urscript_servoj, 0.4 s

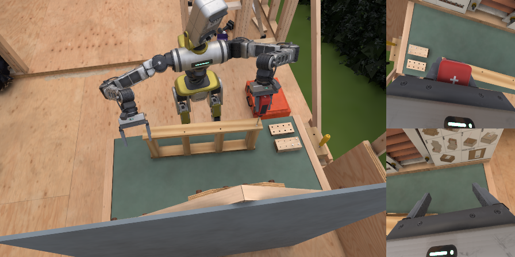R joints 49 76 -16 113 72 -83 26, 481 -400 342, 72 0 -69, 0 -100 0, 100. L joints 114 39 -78 91 91 -100 47, 501 174 412, 43 -4 -90, -10 -100 0, 42. Torso joints 467. Base. Camera 1069 -250 1317, -51 9 -85, 24 97 -4
servoj([0.8500, 1.3232, -0.2877, 1.9709, 1.2490, -1.4537, 0.4581]) # right
rq_move(24) # right
servoj([1.9971, 0.6798, -1.3551, 1.5936, 1.5904, -1.7469, 0.8262]) # left
rq_move(158) # left
set_torso([0.467])
set_base([0.000, 0.000, 0.0000])

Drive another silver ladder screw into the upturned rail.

servoj([0.8678, 1.3048, -0.2984, 1.9612, 1.2379, -1.4681, 0.4534]) # right
servoj([1.9586, 0.6874, -1.3700, 1.5997, 1.5920, -1.7217, 0.8059]) # left
rq_move(208) # left
set_torso([0.466])
set_base([0.000, 0.000, -0.0003])
